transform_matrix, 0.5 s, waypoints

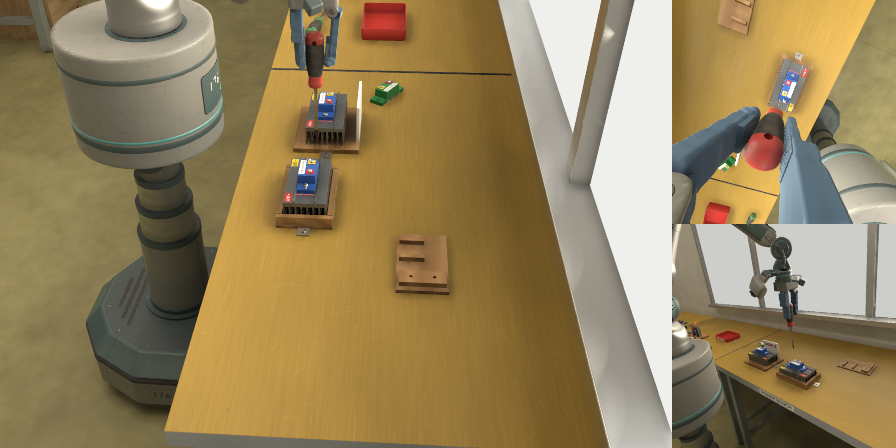R 413 -294 1070, 1 4 -100, -100 -7 -1, 31. Base. Camera 580 -1503 1666, -8 78 -62, 100 9 -1
matrix: 0.070 -0.997 0.008 0.413 -0.997 -0.070 0.035 -0.294 -0.035 -0.010 -0.999 1.070; gripper: 0.031
base: 0.000 0.000 0.000

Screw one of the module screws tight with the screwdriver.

matrix: 0.479 -0.878 -0.016 0.395 -0.877 -0.479 0.048 -0.280 -0.050 -0.009 -0.999 1.031; gripper: 0.000
